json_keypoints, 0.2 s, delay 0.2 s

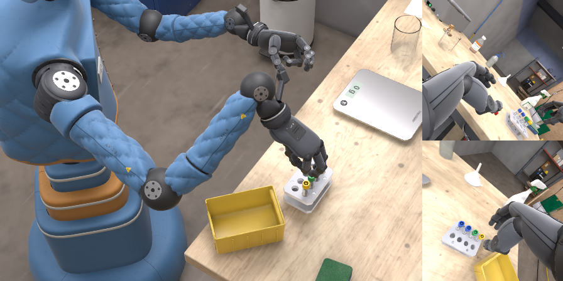R 579 -486 156, 0 0 -100, 70 -72 0, 37, tips 17 20 123, 26 74 124, 6 73 124, -13 40 67. L 635 -170 130, 2 -100 -10, -100 -2 0, 46, tips 17 -16 124, 26 -78 125, 6 -78 125, -13 -40 67. Camera 314 -1375 1409, 5 62 -78, 98 -17 -7
{"right": {"points": [578.8, -486.3, 276.4, 559.1, -465.8, 156.4, 598.7, -506.5, 156.4], "thumb": [17.0, 20.2, 123.2], "index": [26.0, 73.6, 124.4], "middle": [5.6, 73.4, 124.4], "ring": [-13.1, 40.4, 66.6]}, "left": {"points": [633.2, -50.1, 141.8, 602.5, -170.1, 130.2, 668.1, -168.9, 130.2], "thumb": [16.9, -15.8, 123.6], "index": [26.4, -77.9, 124.6], "middle": [5.6, -77.9, 124.6], "ring": [-13.1, -40.3, 66.8]}}

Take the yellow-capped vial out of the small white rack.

{"right": {"points": [580.7, -489.2, 261.6, 560.6, -469.0, 141.6, 600.2, -509.7, 141.6], "thumb": [17.1, 20.0, 123.2], "index": [25.7, 73.7, 124.4], "middle": [5.6, 73.1, 124.7], "ring": [-13.1, 40.4, 66.7]}, "left": {"points": [633.6, -49.9, 139.7, 603.0, -169.9, 128.2, 668.7, -168.7, 128.0], "thumb": [17.0, -15.3, 123.8], "index": [26.3, -77.4, 124.7], "middle": [5.6, -78.1, 124.7], "ring": [-13.1, -40.6, 67.0]}}
